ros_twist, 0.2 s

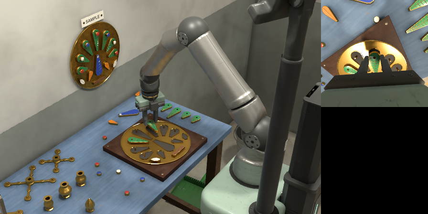R 546 -82 63, 0 0 -100, -46 -89 0, 33. Camera -382 1093 1124, 50 -67 -55, -80 -60 0

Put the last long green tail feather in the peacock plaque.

twist: {linear: {x: 0.001, y: 0.001, z: -0.013}, angular: {x: -0.03, y: 0.00, z: 0.00}}
gripper: {position: 0.000}
